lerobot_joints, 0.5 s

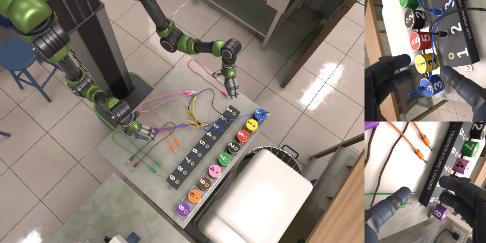R joints -1 -7 128 -7 -108 -32, 509 -192 129, 71 25 -66, 52 46 72, 35, tips 0 -27 146, 12 26 146, -12 26 146. L joints 10 24 97 10 -114 -38, 679 235 183, 64 -44 -63, -54 32 -78, 37, tips 0 27 145, 12 -26 146, -12 -26 146. Torso joints 623. Base. Camera 855 -362 1369, -21 26 -94, 76 65 1
{"right_j1.pos": -1.1, "right_j2.pos": -7.2, "right_j3.pos": 127.6, "right_j4.pos": -6.8, "right_j5.pos": -108.1, "right_j6.pos": -32.0, "right_grip.pos": 28, "right_thumb_x.pos": 0.0, "right_thumb_y.pos": -26.7, "right_thumb_z.pos": 145.5, "right_index_x.pos": 11.5, "right_index_y.pos": 25.5, "right_index_z.pos": 146.3, "right_middle_x.pos": -11.5, "right_middle_y.pos": 25.6, "right_middle_z.pos": 146.3, "left_j1.pos": 10.3, "left_j2.pos": 23.7, "left_j3.pos": 97.1, "left_j4.pos": 9.6, "left_j5.pos": -113.5, "left_j6.pos": -38.4, "left_grip.pos": 29, "left_thumb_x.pos": 0.0, "left_thumb_y.pos": 27.4, "left_thumb_z.pos": 145.2, "left_index_x.pos": 11.5, "left_index_y.pos": -26.4, "left_index_z.pos": 146.4, "left_middle_x.pos": -11.5, "left_middle_y.pos": -26.1, "left_middle_z.pos": 146.3, "t1.pos": 622.7, "forward.pos": 0.0, "left.pos": 0.0, "turn_left.pos": 0.0}

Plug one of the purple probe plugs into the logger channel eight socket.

{"right_j1.pos": -6.7, "right_j2.pos": 2.1, "right_j3.pos": 119.0, "right_j4.pos": -22.6, "right_j5.pos": -112.7, "right_j6.pos": -83.4, "right_grip.pos": 28, "right_thumb_x.pos": 0.0, "right_thumb_y.pos": -26.7, "right_thumb_z.pos": 145.5, "right_index_x.pos": 11.5, "right_index_y.pos": 26.4, "right_index_z.pos": 146.3, "right_middle_x.pos": -11.5, "right_middle_y.pos": 25.4, "right_middle_z.pos": 146.2, "left_j1.pos": 17.3, "left_j2.pos": 7.8, "left_j3.pos": 106.2, "left_j4.pos": 47.9, "left_j5.pos": -112.1, "left_j6.pos": 1.4, "left_grip.pos": 29, "left_thumb_x.pos": 0.0, "left_thumb_y.pos": 28.4, "left_thumb_z.pos": 144.8, "left_index_x.pos": 11.5, "left_index_y.pos": -26.8, "left_index_z.pos": 146.4, "left_middle_x.pos": -11.5, "left_middle_y.pos": -27.3, "left_middle_z.pos": 145.9, "t1.pos": 622.7, "forward.pos": -0.1, "left.pos": 0.2, "turn_left.pos": 0.0}
